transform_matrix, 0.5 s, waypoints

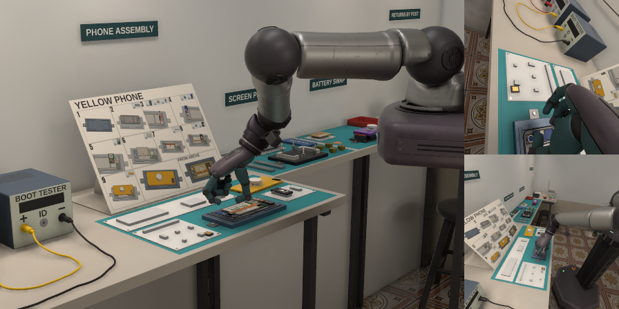R 494 -17 44, -1 0 -100, 88 48 0, 19, tips 17 23 106, 17 69 108, 6 44 74, -10 40 66, -21 39 59. Camera 58 1382 525, 28 -93 -24, -96 -29 0
matrix: -0.477 0.879 -0.005 0.494 0.879 0.477 0.002 -0.017 0.004 -0.004 -1.000 0.044; gripper: 0.019; thumb: 0.017 0.023 0.106; index: 0.017 0.069 0.108; middle: 0.006 0.044 0.074; ring: -0.010 0.040 0.066; little: -0.021 0.039 0.059

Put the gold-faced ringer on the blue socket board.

matrix: 0.249 0.969 -0.006 0.512 0.969 -0.249 -0.002 0.050 -0.003 -0.005 -1.000 0.028; gripper: 0.015; index: 0.017 0.066 0.107; ring: -0.010 0.040 0.065; little: -0.021 0.040 0.059
